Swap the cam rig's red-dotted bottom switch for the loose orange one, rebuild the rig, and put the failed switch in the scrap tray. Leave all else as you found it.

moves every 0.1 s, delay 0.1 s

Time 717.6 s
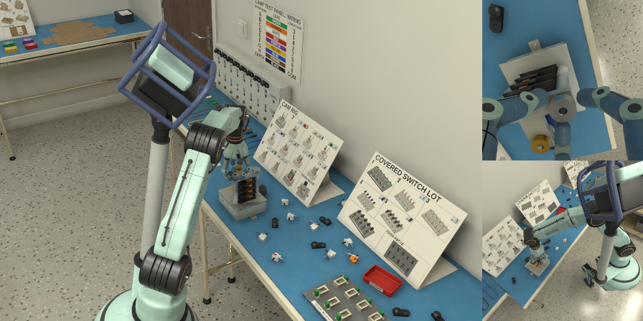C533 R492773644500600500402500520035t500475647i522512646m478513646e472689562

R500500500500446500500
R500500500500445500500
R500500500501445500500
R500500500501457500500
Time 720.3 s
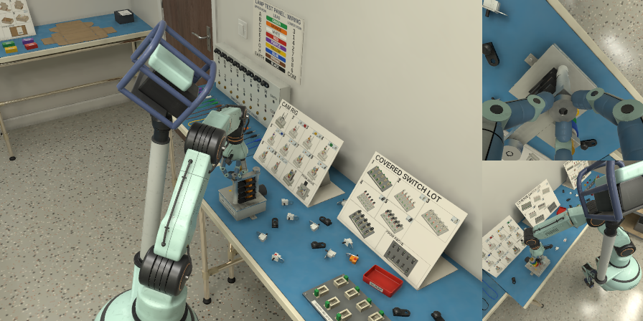C533 R493773643500600501437499578021t500482646i517509646m485510646e472689562

R499500500499555500500
R500500500500555500500
R500499500500554500500
R500499501500555500500
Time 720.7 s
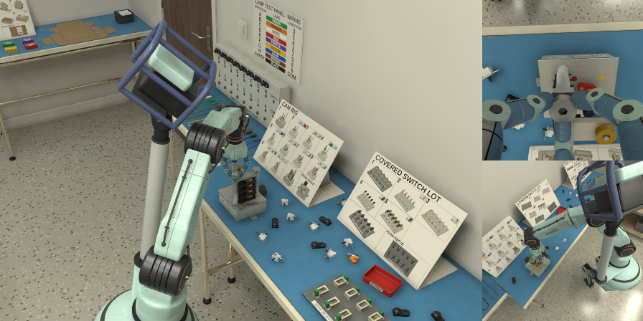C533 R492773643500600500514500599021t500482646i517509646m484509646e472689562

R500500501500554500500
R500499500499555500500
R500499500499556500500
R500500500500555500500
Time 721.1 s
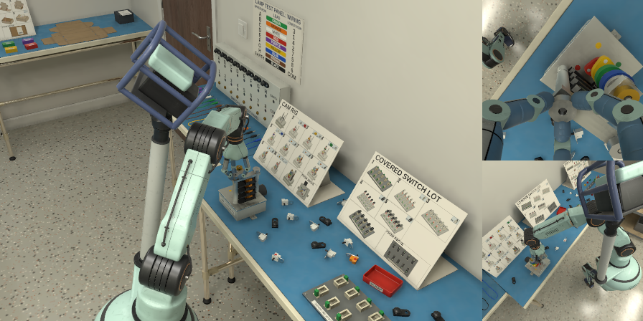C533 R492773643500600500583500556021t500481646i516509646m484509646e472689562

R500499500500555500500
R500499500500555500500
R500500500499554500500
R500499500499555500500
